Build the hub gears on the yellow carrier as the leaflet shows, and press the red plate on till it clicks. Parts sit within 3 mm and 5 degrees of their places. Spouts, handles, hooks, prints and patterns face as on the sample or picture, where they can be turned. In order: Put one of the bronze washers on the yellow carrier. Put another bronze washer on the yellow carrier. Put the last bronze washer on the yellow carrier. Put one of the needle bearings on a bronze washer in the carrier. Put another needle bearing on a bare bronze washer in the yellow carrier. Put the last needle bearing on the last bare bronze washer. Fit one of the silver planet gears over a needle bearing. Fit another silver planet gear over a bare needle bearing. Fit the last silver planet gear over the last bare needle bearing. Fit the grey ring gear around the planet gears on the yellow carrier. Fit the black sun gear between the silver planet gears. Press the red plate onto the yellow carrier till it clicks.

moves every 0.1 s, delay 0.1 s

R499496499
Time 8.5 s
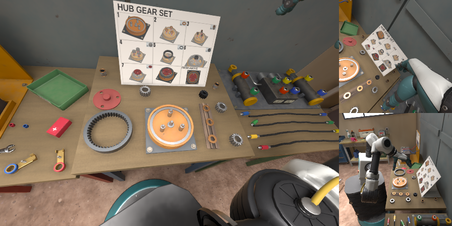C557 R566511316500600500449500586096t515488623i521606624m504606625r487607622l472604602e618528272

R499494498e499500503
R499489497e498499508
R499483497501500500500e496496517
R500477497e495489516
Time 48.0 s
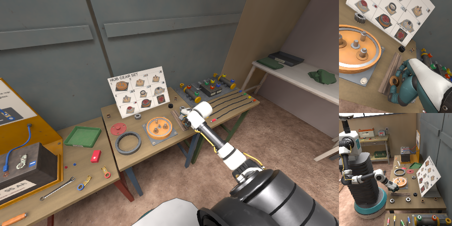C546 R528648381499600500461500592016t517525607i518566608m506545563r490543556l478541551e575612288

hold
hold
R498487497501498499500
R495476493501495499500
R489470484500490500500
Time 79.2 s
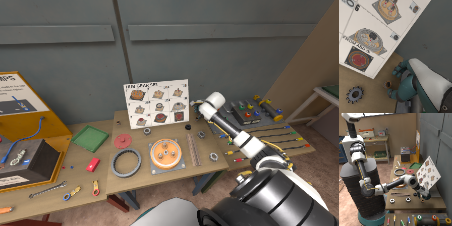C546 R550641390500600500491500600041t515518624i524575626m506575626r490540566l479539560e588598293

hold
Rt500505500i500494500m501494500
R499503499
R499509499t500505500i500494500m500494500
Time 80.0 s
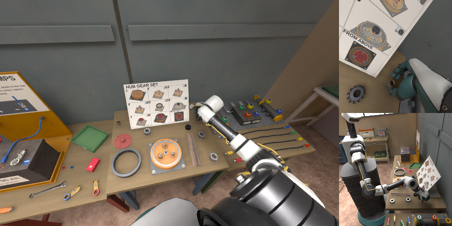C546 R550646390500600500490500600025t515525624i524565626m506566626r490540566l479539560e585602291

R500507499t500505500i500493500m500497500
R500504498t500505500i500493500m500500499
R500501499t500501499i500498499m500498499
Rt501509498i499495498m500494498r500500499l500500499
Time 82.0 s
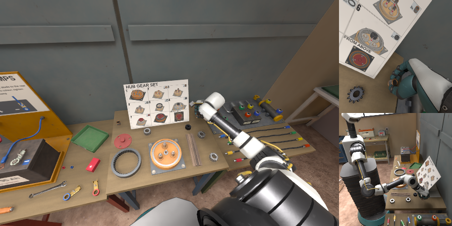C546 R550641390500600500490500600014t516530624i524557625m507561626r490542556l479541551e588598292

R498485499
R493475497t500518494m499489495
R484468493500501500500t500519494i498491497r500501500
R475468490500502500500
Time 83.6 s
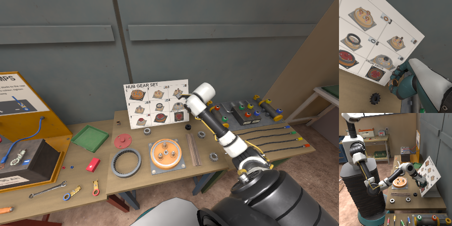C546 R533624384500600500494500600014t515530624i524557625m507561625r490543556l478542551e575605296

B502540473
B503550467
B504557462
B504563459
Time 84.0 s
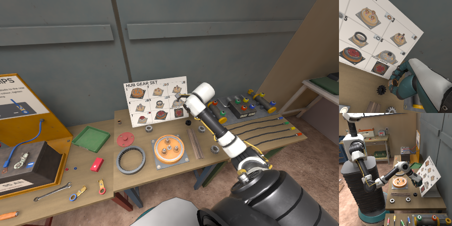C546 R532624383500600500494500600014t515530624i524557625m507561625r490543556l478542551e574606296

B504565457
B505565456
B505564456
B504560460
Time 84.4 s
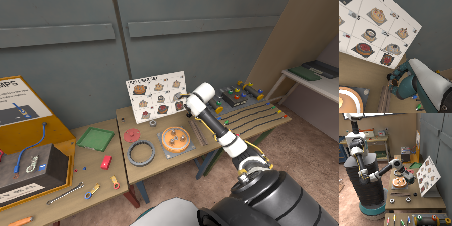C546 R533624384500600500494500600014t515530624i524557625m507561625r490543556l478542551e576606297

B503554465
B502546470
B502536475
B501525483
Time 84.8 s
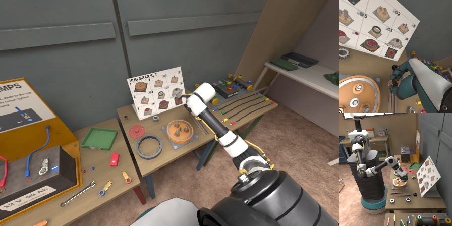C546 R534624384500600500494500600014t515530624i524557625m507561625r490543556l478542551e577605297

B501513492
hold
hold
hold
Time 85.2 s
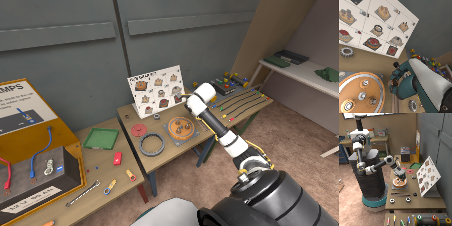C546 R534624384500600500494500600014t515530624i524557625m507561625r490543556l478542551e577605297

hold
hold
hold
hold
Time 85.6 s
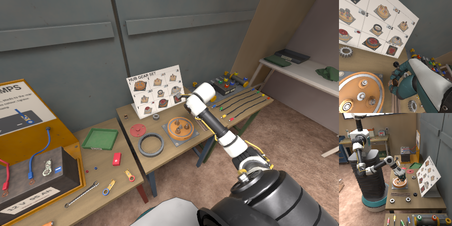C546 R533624384500600500494500600014t515530624i524557625m507561625r490543556l478542551e576606296

hold
R498498498
R489498494
R478499490500501500500
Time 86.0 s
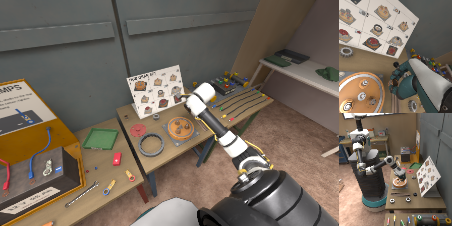C546 R533624384500600500494500600014t515530624i524557625m507561625r490543556l478542551e576606296

R467503486500502500500
R461509484500502500500
R469515487
R484518493
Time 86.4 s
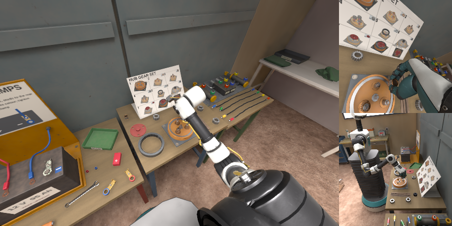C546 R521626379500600500496500600014t515530624i524557625m507561625r490543556l478542551e557616293

R495512497
R499504498
R500498499501501500500
hold
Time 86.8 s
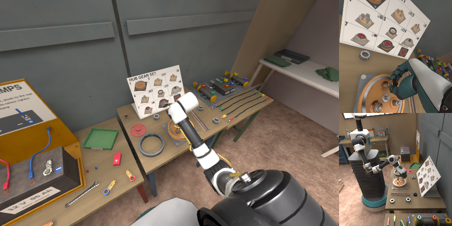C546 R517632377500600500496500600014t515530624i524557625m507561625r490543556l478542551e551620290

hold
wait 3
R500498498
hold
hold
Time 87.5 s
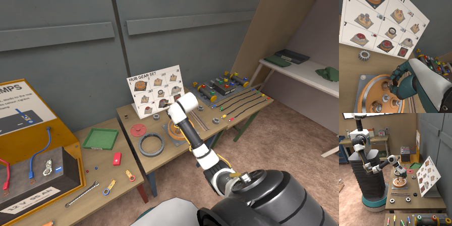C546 R517632377500600500497500600014t515530624i524557625m507561625r490543556l478542551e551620289

hold
R499502499
R499506498
R499508498
R500506498
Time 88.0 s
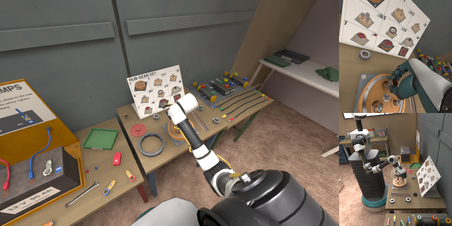C546 R517633377500600500497500600014t515530624i524557625m507561625r490543556l478542551e551621288

R500504499
R501503500
R500503500
R499502499
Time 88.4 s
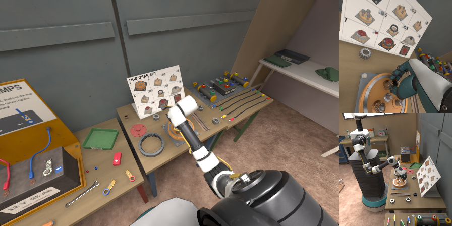C546 R517636377500600500497500600014t515530624i524557625m507561625r490543556l478542551e551621287

R499501498
hold
hold
hold
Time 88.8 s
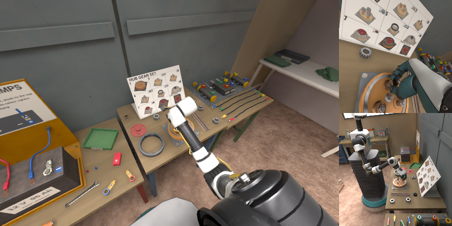C546 R517637377500600500497500600014t515530624i524557625m507561625r490543556l478542551e551621287

R500502498
R500506498
R500508499
R500508499
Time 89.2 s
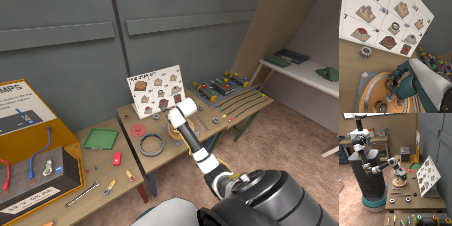C546 R517639377500600500497500600014t516530624i524557625m507561625r490543556l478542551e551622286

R500506499
R500504499
hold
hold
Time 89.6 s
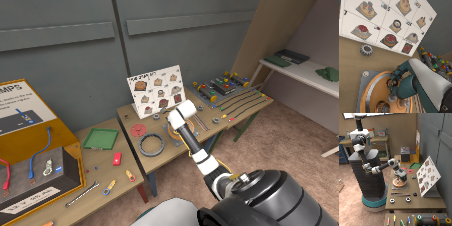C546 R517642377500600500497500600014t516530624i524557625m507561625r490543556l478542551e551622285

hold
Rt500511497i499495498m499494497
Rt499500500i500499500m500499500
Rt500498500i500502500m500502500
Rt500496500i500504500m501504500
Rt500491500i500512500m500511500r500499502l500499501
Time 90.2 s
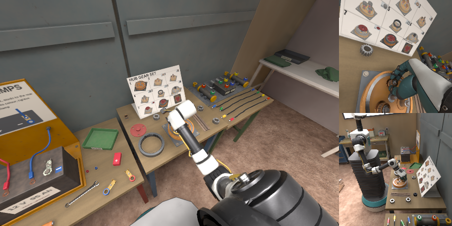C546 R517642377500600500497500600017t516528624i524558626m506562626r490543556l478542551e551622285

Rt500487500i500518500m500514500r500500504l500500503
Rt500493500i499514500m500510500r500499505l500499504
Ri499507500m500504500r500499503
Rt499501500r500497504l501498505
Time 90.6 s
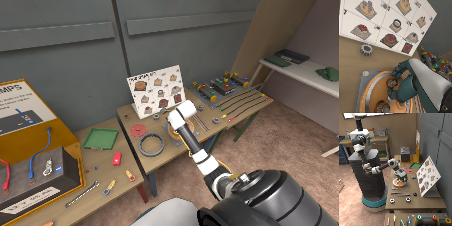C546 R517642377500600500497500600039t516518624i524572626m507573625r490543559l478541553e551622285

Rr500498504l501498503
R499494498i500499500r500499505l501499503
R499487498r500500502l500500502
R492478499500498500500r500500502
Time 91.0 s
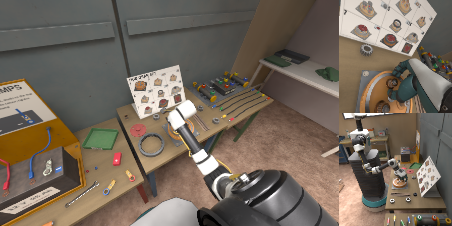C546 R517641377500600500497500600042t515518624i523575626m507575625r490540564l479539558e551622285

R478473499499495499500
R462474499499490499500
R451481500499486498500
R447488501499484499500
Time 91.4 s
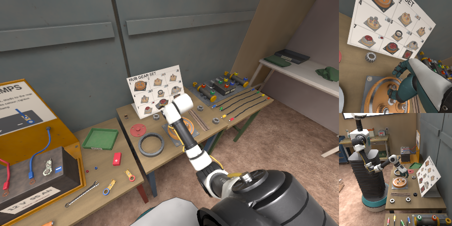C546 R509632377501600500490501599042t515518624i523575626m507575625r490540566l478539560e541622289

R445492503500482500500
R446494504500482502500
R446495505499482504500
R446497506499482504500
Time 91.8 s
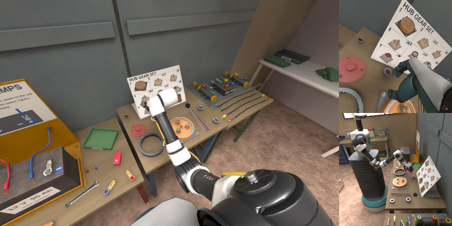C546 R487629379501600499466502594042t515518624i523575626m507575625r490540566l478539560e521619292

R445499506500483503500
R444501506500484502500
R446501506501486501500
R445502506502487500500
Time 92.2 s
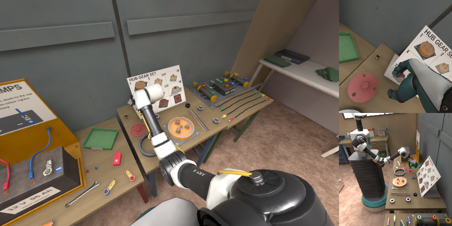C546 R465629382498600497444501583042t515518624i523575626m507575625r490540566l478539560e507612296

R445504506502488500500
R449509509502491499500
R456516513502496499500
R469520514502501499500
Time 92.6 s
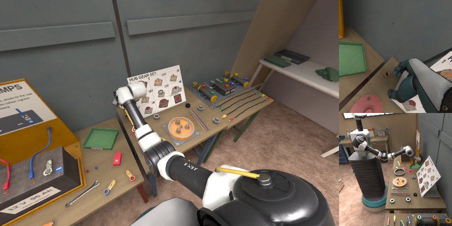C546 R443632385499600498431501572042t515518624i523575626m507575625r490540566l478539560e494601300

R486520513501505500500
R498514509501506501500
R502506505
hold
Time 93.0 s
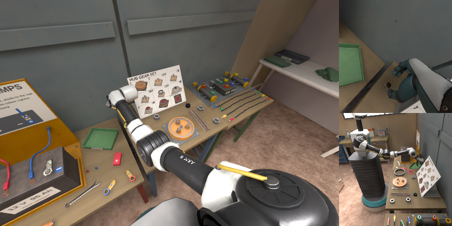C546 R435640391500600499433501575042t515518624i523575626m507575625r490540566l478539560e490593304

R500498499
hold
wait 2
R501504498t500505500i500494500m500495500
R501509498
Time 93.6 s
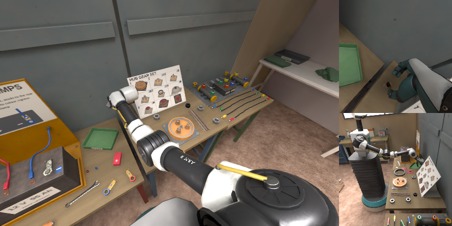C546 R435640391500600500434500575042t515518624i523575626m507575625r490540566l478539560e490593304

R501514498i500494500m500495500
R501515498t500504500i500494500m500495500
R501514498t500504500i500494500m500495500
R501512498i500494500m500495500
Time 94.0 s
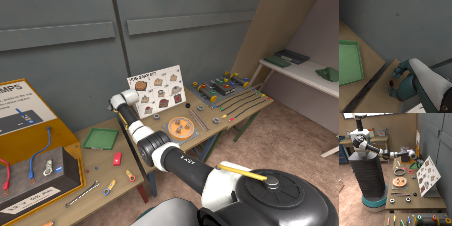C546 R435646391500600500434500575030t515523624i523568626m507569625r490540566l478539560e491594304

R500507499t500504500i500494500m500494500
R500504499t500504500i500494500m500494500
Rt500504500i500494500m500494500
Rt500499500i500493499m500499499
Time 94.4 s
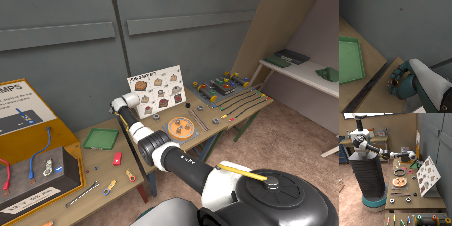C546 R435650391500600500434500575019t515527624i524560626m507562626r490540566l478539560e491593304

Rt501508498i499496498m499497498r500500499l501500499
Rt502518495i499494497m499493497r500500497l501500497
Rt502522494i498493497m499492497
Rt501516496i499494498m500493498r500500497
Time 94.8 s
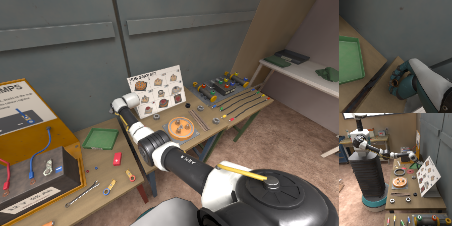C546 R435650391500600500434500575015t515528624i524557625m506561625r490540565l479539559e491593304

R500495499i499493498m500492497r500500497l501500498
R500491499t501515495i499492497r500500497l501500498
R500484499t501516495m500491496r500500497l500500498
R499479498i498492497r500500497l500500498
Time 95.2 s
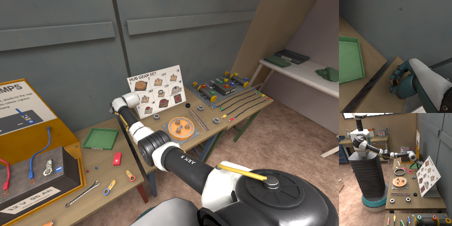C546 R436649391500600500434500575014t515530624i524557625m506561626r490540561l479539556e491594304

R499477498t501517495m499490496l500500498
R500480498r500501497l500501498
R500487499i498492497l500501498
Rt501518494
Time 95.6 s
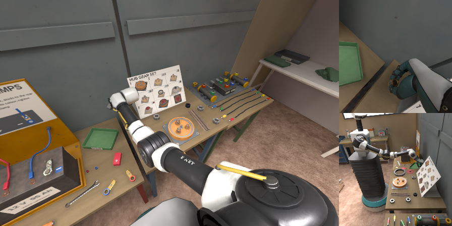C546 R435642391500600500434500575014t515530624i524557625m506561625r491540558l479540553e491594304

hold
R500498498t501519494i498491497r499501499l500501499
Rm500490495
Rm500489495r499502499
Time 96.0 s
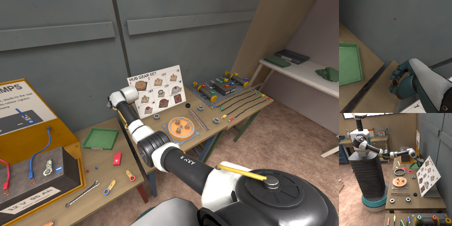C546 R435641391500600500434500575014t515530624i524557625m506561625r490541557l479541552e490594304

R499493496t501520493i498490496
R499483492
R506475486500501500500t501521493r500501500
R520470482499505501500
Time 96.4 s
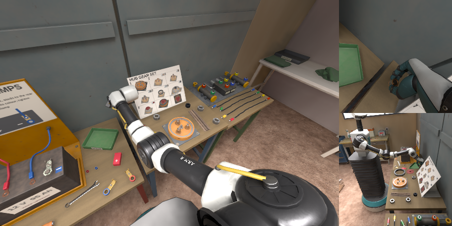C546 R435638390500600500434500575014t515530624i523557625m506561625r490542556l478541551e490595302

R536477483498511501500t501522492
R549487488498516501500
R555498492498518501500
R556501494498519500500
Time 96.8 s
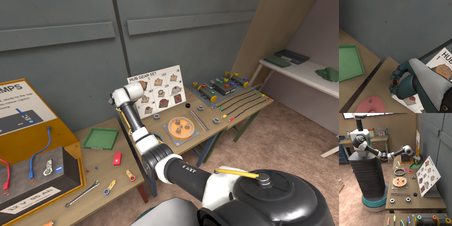C546 R448630384498600499445500583014t515530624i523557625m506561625r490543556l478541551e495605296

R555501493498519499500
R555499490499520499500
R553497487500519498500
R553494486501519496500
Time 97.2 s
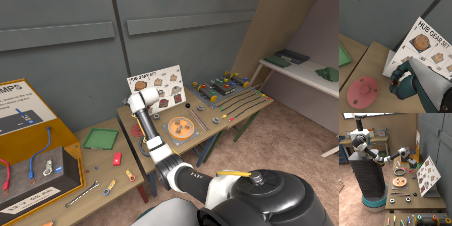C546 R470630381496600497469501595014t515530624i523557625m506561625r490543556l478541551e507614291

R552493486501519496500
R553492486501519496500
R554493488500519496500
R555493491500519497500
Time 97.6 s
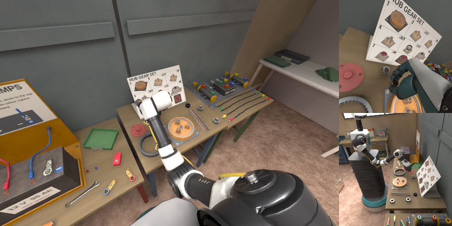C546 R492628375500600499496501600014t515530624i523557625m506561625r490543556l478541551e518620287

R555495495500520499500
R555496499500519501500
R552499499500519501500
R549503497500518501500
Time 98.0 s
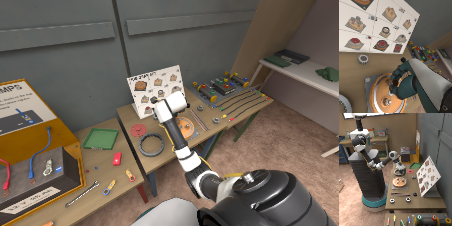C546 R515627373501600499523501597014t515530624i523557625m506561625r490543556l478541551e536622288

R537508494500516501500t500521493m499488495
R524511490501512500500
R510509490501507499500
hold
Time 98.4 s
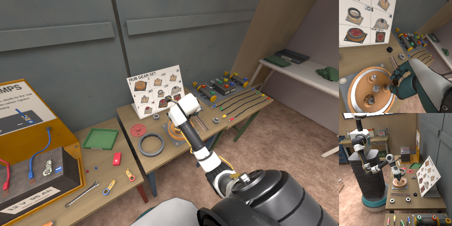C546 R530630371499600500545501589014t515530624i523557625m506561626r490543556l478541551e553621287

hold
hold
R500499499
hold
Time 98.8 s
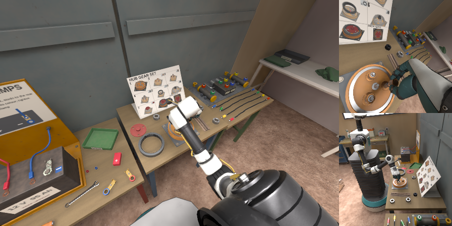C546 R531632370500600500547500588014t514530624i523557625m506561626r490543556l478541551e553621285

R499503499
R498506499
R498508499
R499506500
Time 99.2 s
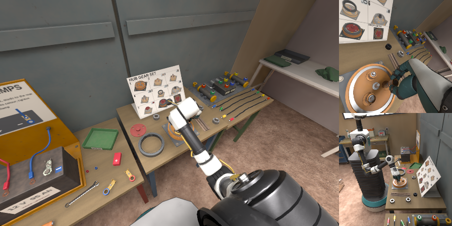C546 R531633370500600500547500588014t514530624i523557625m506561626r490543556l478541551e553622284

R500505499
R501504499
R500503499
R500502499
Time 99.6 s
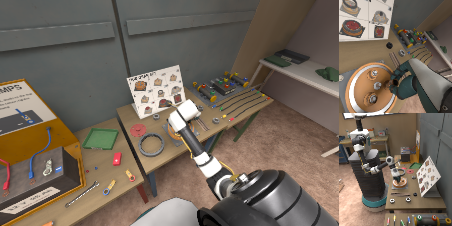C546 R531636370500600500547500588014t514530624i523557625m506561626r490543556l478541551e553622283

hold
R499499499
hold
hold
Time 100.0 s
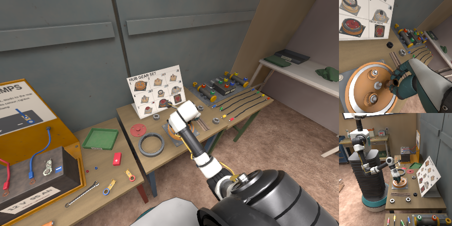C546 R531637370500600500547500588014t514530624i523557625m506561626r490543556l478541551e553623283

hold
R500502499
R500506499m500487494
R500509499
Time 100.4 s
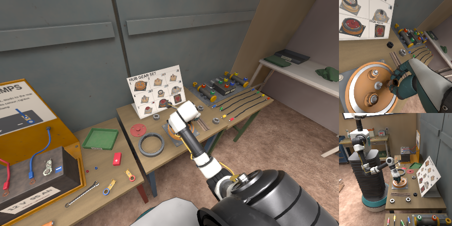C546 R531638370500600500547500588014t514530624i523557625m506561626r490543556l478541551e553623282

R499508499
R500505499
R500503499
hold
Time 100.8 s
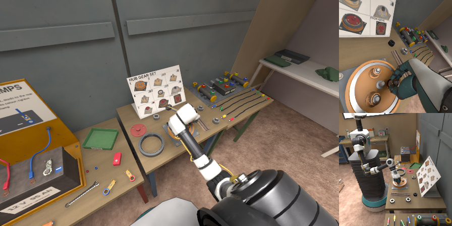C546 R531642370500600500547500588014t514530624i523557625m506561626r490543556l478541551e553623281

hold
hold
Rt501511497i499496498m500494497
Rt499500500i500499500m500499500
Rt500498500i500502500m500502500
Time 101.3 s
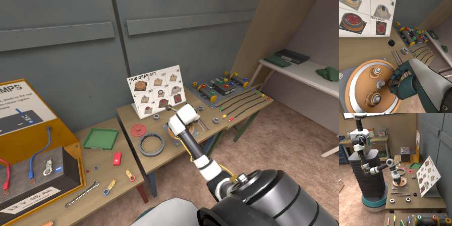C546 R531642370500600500547500588015t514529624i523557625m507561625r490543556l478541551e553623281

Rt500496500i500504500m500504500
Rt500491500i500511500m500511500r500499502l500499501
Rt501479499i501525499m500523499r500498504l501497503
Rt501480500i500527500m500520500r500499503l501498505
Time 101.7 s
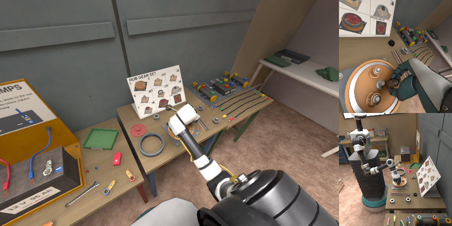C546 R531642370500600500547500588029t514523624i523564625m507568626r490542557l478541552e553623281

Rt501487500i500519500m500515500r500499506l500499503
Rl500500502
Rr500499505l500501503
Rr500500502
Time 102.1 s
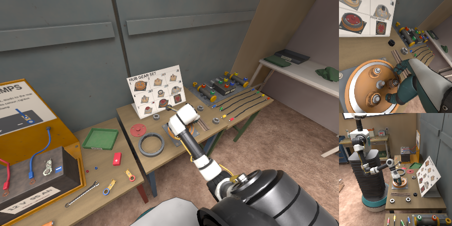C546 R531642370500600500547500588066t515506624i524588625m507587626r490541563l478539556e553623281

Rr500500502l500501503
R499494499l500500502
R499486499
R494476502500502500500
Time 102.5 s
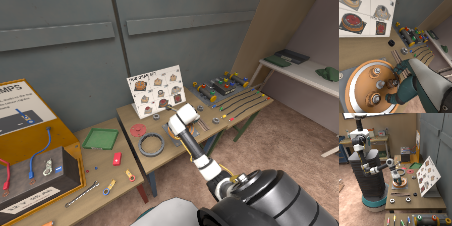C546 R531641370500600500547500588066t515506624i524588625m507587626r490540566l478540559e553623281

R484468506500504500500l501499500
R470471513500506500500
R457484519500509500500
R449496523500511500500
